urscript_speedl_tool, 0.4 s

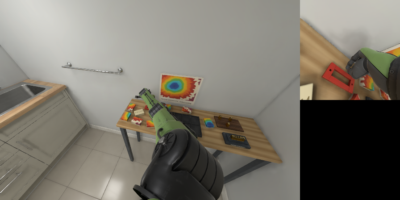R 15 656 715, 21 98 -7, 31 1 95, 0, tips 16 49 120, 24 57 126, 4 46 122, -10 41 61. Base. Head -60 40. Camera 698, 0 64 76, 100 0 0

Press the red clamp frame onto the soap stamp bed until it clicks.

speedl(in_tool([-0.006, 0.000, -0.027, 0.00, 0.00, 0.00]), a=5)
rq_move(255)
set_thumb([0.000, 0.004, -0.002])
set_index([0.000, -0.007, 0.000])
set_middle([-0.001, -0.004, -0.002])
set_ring([0.000, 0.000, -0.003])
set_base([0.000, 0.000, 0.000])
set_head([0.00, 0.00])
